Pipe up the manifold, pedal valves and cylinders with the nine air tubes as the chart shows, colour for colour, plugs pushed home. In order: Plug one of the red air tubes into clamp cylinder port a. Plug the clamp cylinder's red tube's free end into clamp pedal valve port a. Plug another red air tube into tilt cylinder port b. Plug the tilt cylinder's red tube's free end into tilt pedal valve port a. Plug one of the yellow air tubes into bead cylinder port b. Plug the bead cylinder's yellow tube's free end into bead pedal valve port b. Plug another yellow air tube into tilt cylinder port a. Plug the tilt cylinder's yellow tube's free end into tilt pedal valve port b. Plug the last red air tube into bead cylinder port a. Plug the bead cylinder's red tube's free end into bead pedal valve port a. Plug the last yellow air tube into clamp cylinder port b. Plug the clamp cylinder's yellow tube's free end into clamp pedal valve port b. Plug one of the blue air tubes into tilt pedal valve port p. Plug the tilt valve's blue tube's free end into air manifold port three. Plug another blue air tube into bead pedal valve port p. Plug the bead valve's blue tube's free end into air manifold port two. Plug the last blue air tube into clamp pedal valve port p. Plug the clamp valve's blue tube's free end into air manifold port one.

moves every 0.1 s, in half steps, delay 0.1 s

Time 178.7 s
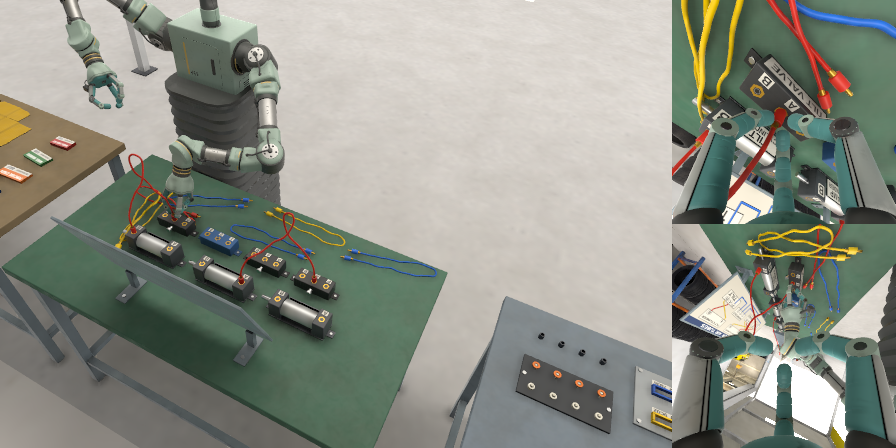C546 R328722592548564440578500563028t500478633i519511633m481511632e282638678 L378791540479594473563534569022t500516642i518488646m484489646e461740558

L585402599t500506502i502499500
L591398604498510499500t500503501m499500500
L589396596496522495500i500500501
L576412564495544491500e565440501
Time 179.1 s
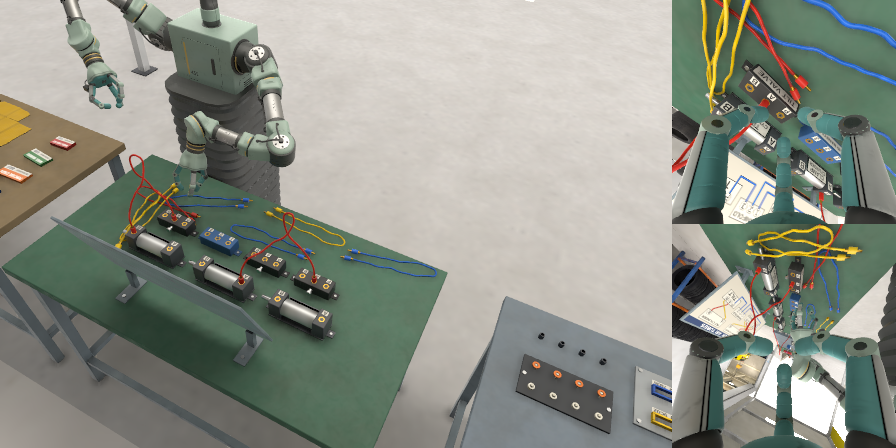C546 R328722592548564440578500563028t500478633i519511633m481511632e282638678 L390775554478593472564536568040t500527646i524486646m476486646e471730555

L562436529493564490500t500501500
L550458501490576488500
L542472488489584489500
L538478481485586490500
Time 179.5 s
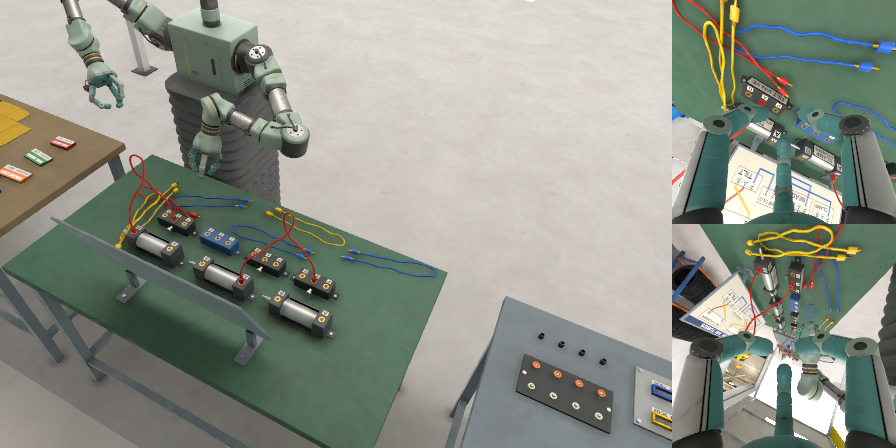C546 R328722592548564440578500563028t500478633i519511633m481511632e282638677 L400764561475593474579535550041t500528646i525486647m475485646e482722557

L535480478483586492500
L533482476481586493500
L532482474481586493500
L532482473480586495500
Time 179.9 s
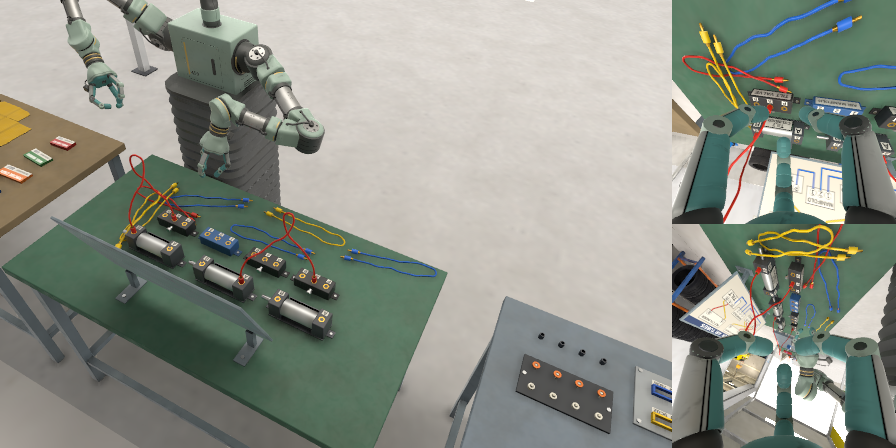C546 R328722591548564440578500563028t500478633i519511633m481511632e282638677 L406761558469593481595532501041t500528646i525486647m475485646e492721562

L532482473478586496500
L534482472477586498500e542500532
L532482474475586499500
L534484474475584501500
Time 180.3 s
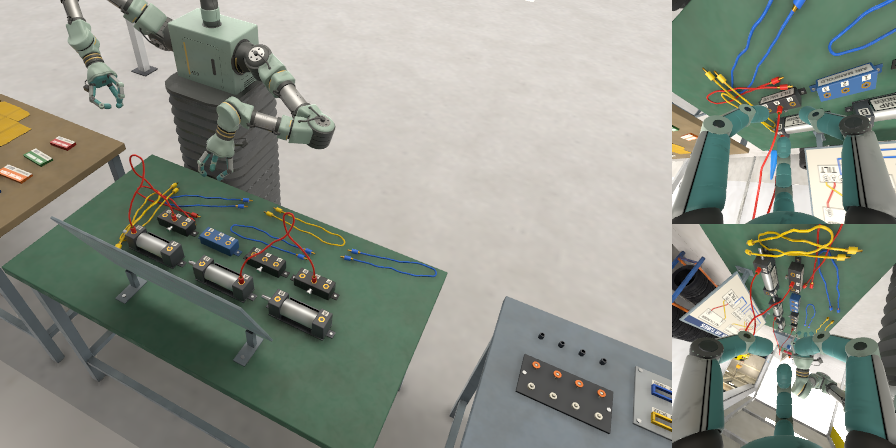C546 R328722591548564440578500563028t500478633i519511633m481511632e282638677 L411758554464592486585527455041t500528646i525486647m475485646e500719567

L532482474473584501500
L532482473474584503500
L532482473472584504500
L532482473470584504500
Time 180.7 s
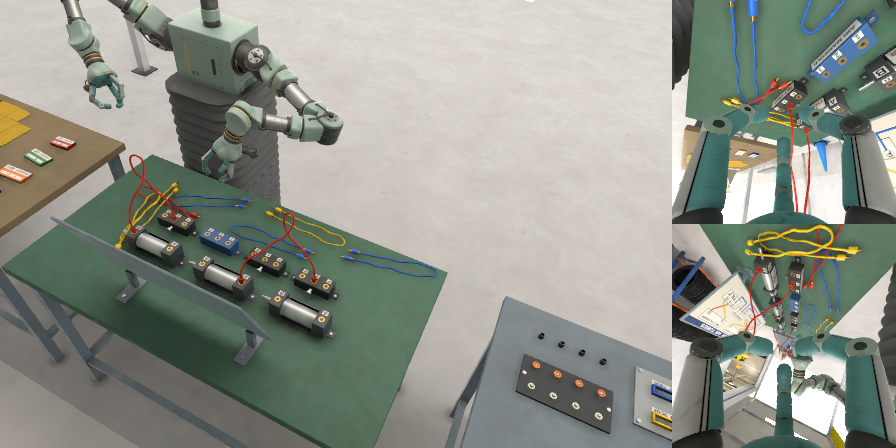C546 R328722591548564440578501563028t500478633i519511633m481511632e282638677 L416756549459591492556518419041t500528646i525486647m475485646e506719572

L532484473469582507500
L532482473467582507500
L532482474467582509500
L532482474465582510500
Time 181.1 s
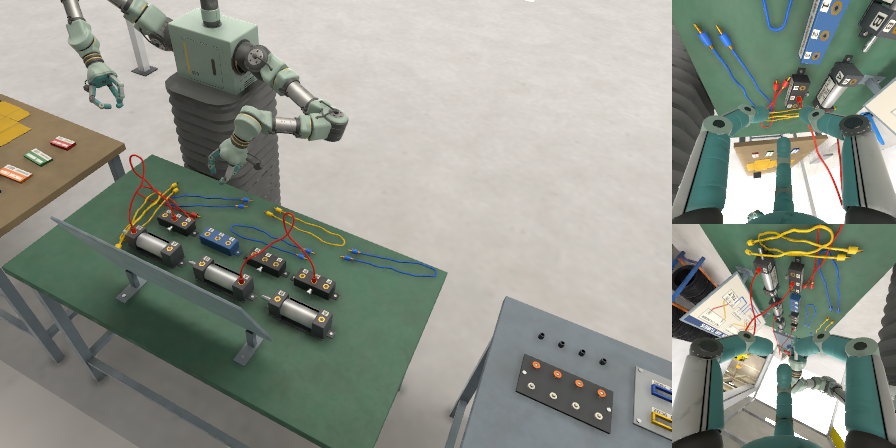C546 R328722591548564440578501563028t500478633i519511633m481511632e282638677 L421753545454589497515505401041t500528646i525486647m475485646e510718576

L532484474466580512500
L530484475466574512500
L527486478470566510500
L520488484474554509500
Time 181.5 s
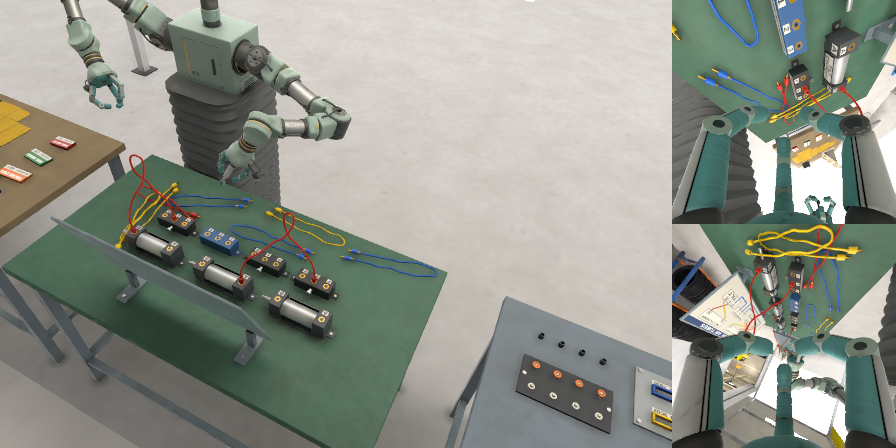C546 R328722591548564440578501563028t500478633i519511633m481511632e282638677 L426751541449586503472487405041t500528646i525486647m475485646e512717578

L516490489479540508500
L509494495487524504500
L504494499494512502500
hold
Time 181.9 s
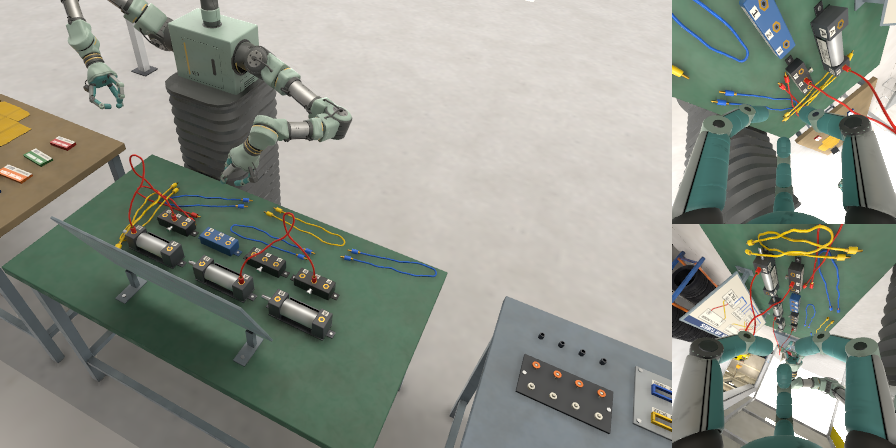C546 R328722591548564440578500563028t500478633i519511633m481511632e282638677 L429750538446584506450474417041t500528646i525486647m475485646e513718578

hold
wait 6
R499498502
R494496502499502502500
R485492500495502505500
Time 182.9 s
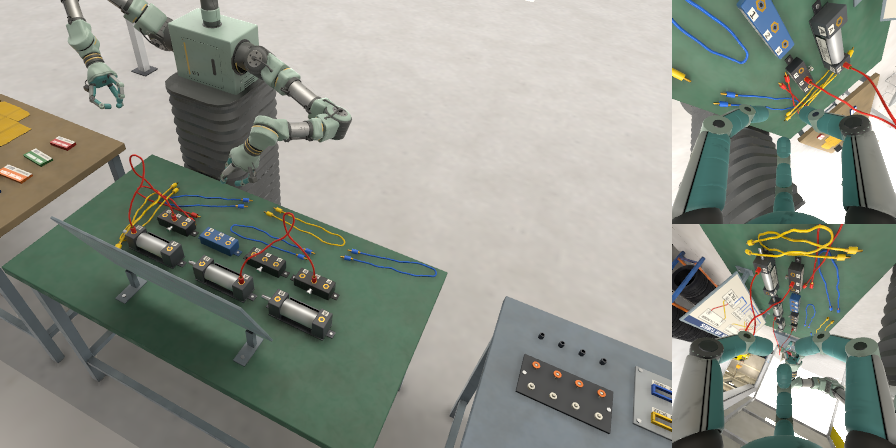C546 R328722591548564440578501563028t500478633i519511633m481511632e282638677 L429750538446584506449473418041t500528646i525486647m475485646e513718578

R472486497492504508500
R459478495487506512500
R444472493482510517500
R431466490479512520500
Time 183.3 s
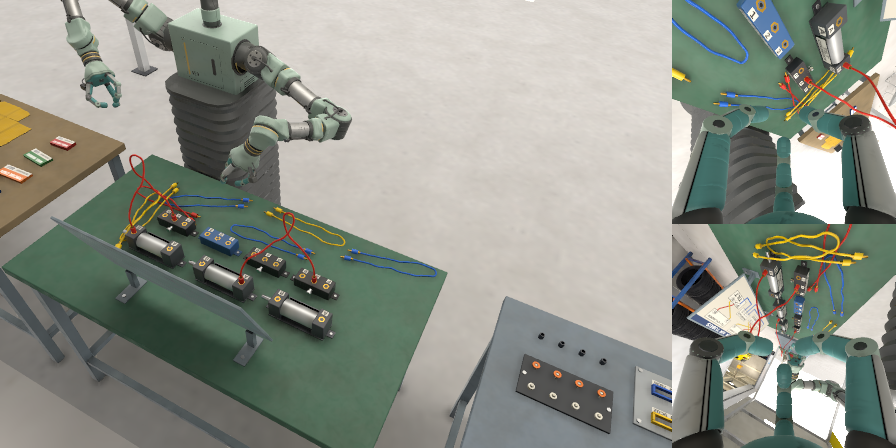C546 R325721590544563437579506561028t500478633i519511633m481511632e282638680 L429750538446584506449473418041t500528646i525486647m475485646e513718578

R417462492476514525500
R405456495473516530500
R394454500472518535500
R386450507473520537500e482532576
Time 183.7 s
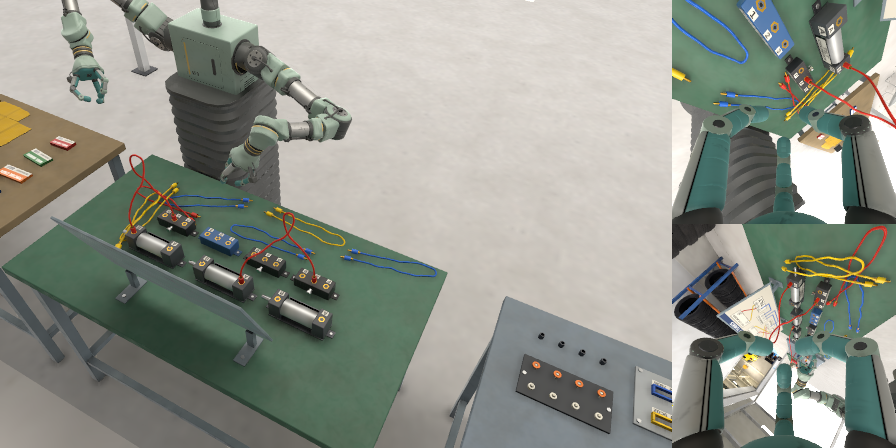C546 R312715588532560426581523554028t500478633i519511633m481511632e279640689 L429750538446584506449473418041t500528646i525486647m475485646e513718578

R377450513476522540500e481540580
R372450523478524541500e479550583
R368454532481524543500e477560583 L499498502
R368460541485524544500e477568583
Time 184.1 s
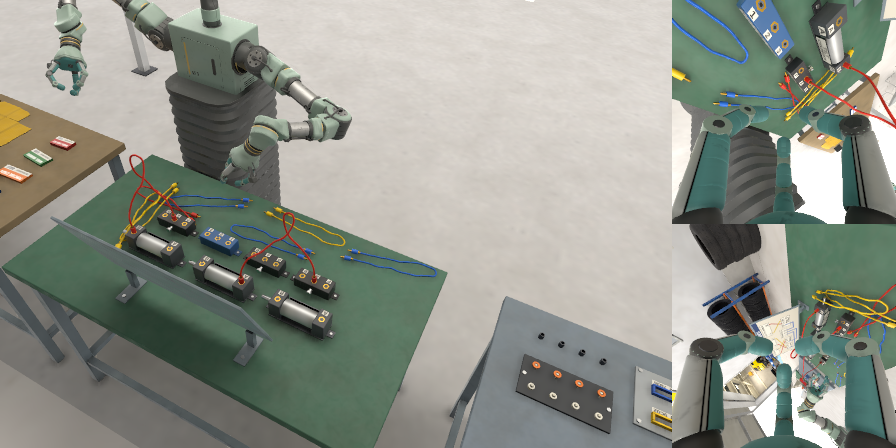C546 R293707589511553416579547540028t500478633i519511633m481511632e276646702 L429750538446584506449473418041t500528646i525486647m475485646e513718578

R372468548491524542500e476578577
R376480553497524540500e476588571
R385492557500522539500e476596565
R398504557506518536500e476604554
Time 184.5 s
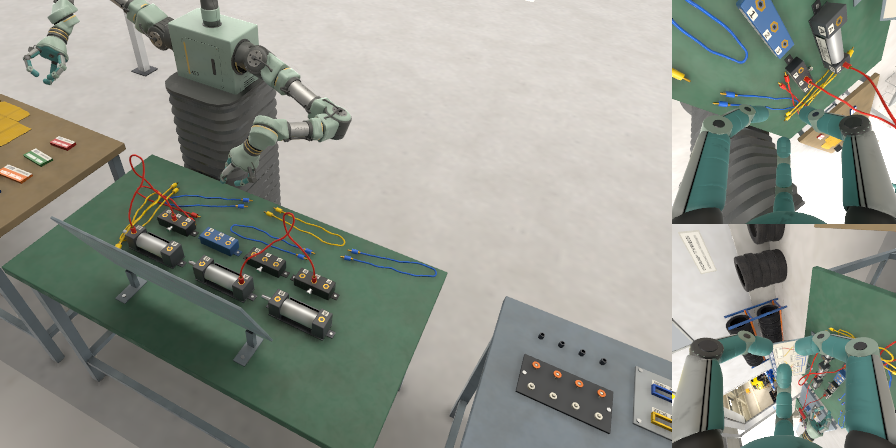C546 R272702595489547412570566526028t500478633i519511633m481511632e273657715 L429750538446584506449473418041t500528646i525486647m475485646e512718578

R411516554511512532500e474610542
R427528549518506528500e473614530
R445540542521500523500e474616518
R463548531525492522500e473616501
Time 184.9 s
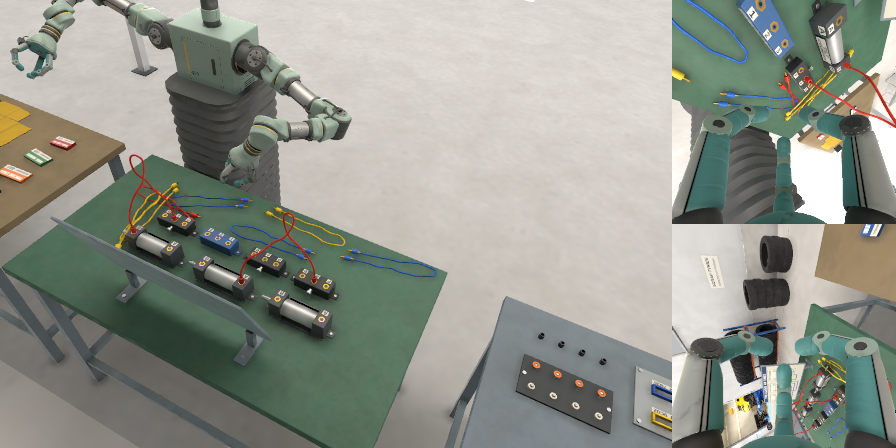C546 R256704603473547416559577524028t500478633i519511633m481511632e269674724 L429750538446584506449473418041t500528646i525486647m475485646e512718578

R481554520526484520500e475610484
R496558509530478519500e476612473
R507562502532472518500e474608459
R516564498534466520500e477604448 Le498506499
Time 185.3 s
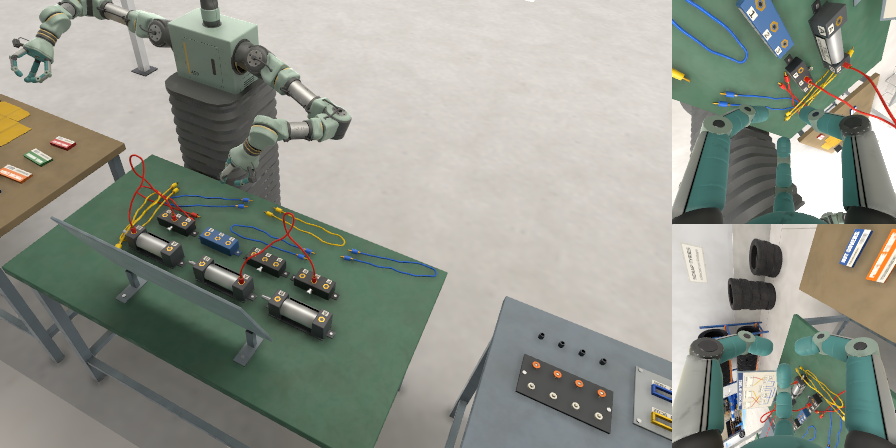C546 R251712607473555421549579538028t500478633i519511633m481511632e265691723 L429750538446584506449473418041t500528646i525486647m475485646e512718578

R521568494537464521500
R525570491537462523500
R526568489539460522500e484580426
R525564487539460522500e486572421
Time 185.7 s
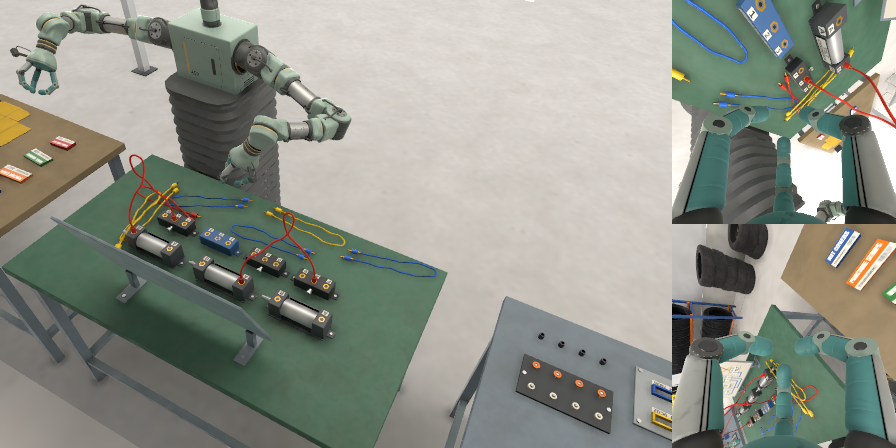C546 R253723606480567428531574560028t500478633i519511633m481511632e262706715 L429750538446584506449473418041t500528646i525486647m475485646e512719578

R527558486539460520500e489566416
R531552485536460519500e492554419
R534544487533460516500e495542421
R537538485531462514500e496536426
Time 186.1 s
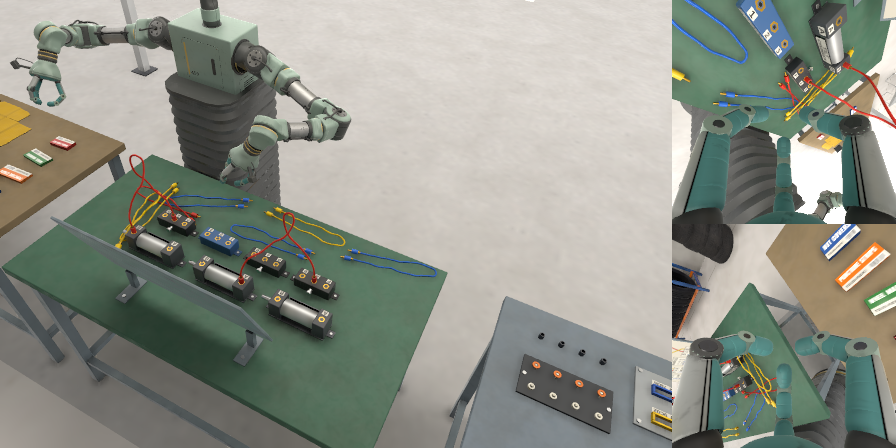C546 R257734604486579440508561578028t500478633i519511633m481511632e260716704 L429750538446584506449473418041t500528646i525486647m475485646e512719578

R538532487526462511500e499532430
R536524488524466510500e500526434
R534518488521468509500e500520442
R532514489519472507500e502516446
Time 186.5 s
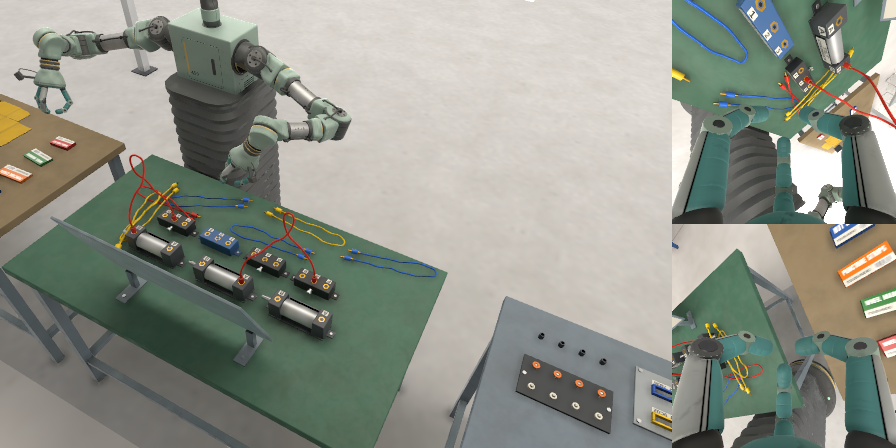C546 R263740602492586450487548586028t500478633i519511633m481511632e260721693 L429750538446584506449473418041t500528646i525486647m475485646e512719578

R528510490514476505500e502512454
R523506494511482503500e502510462
R517504495509486502500e502506468
R512502499
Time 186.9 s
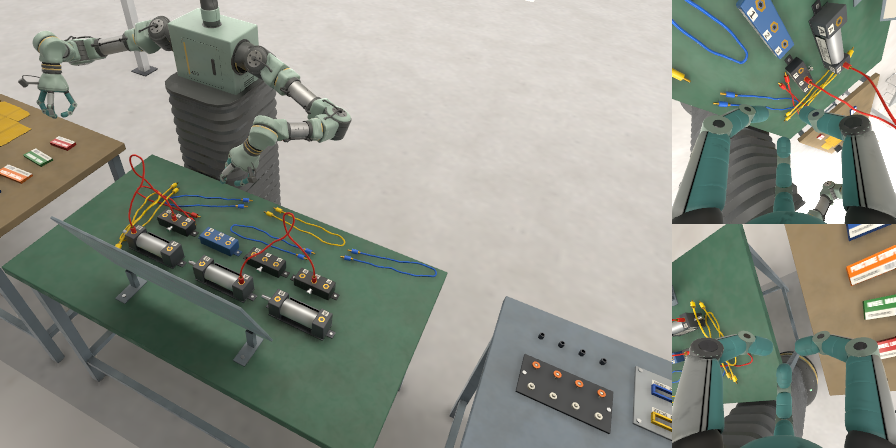C546 R268742600495590457473540588028t500478633i519511633m481511632e260724686 L429750538446584506449473418041t500528646i525486647m475485646e512719578

R508500500502494501500
hold
hold
hold
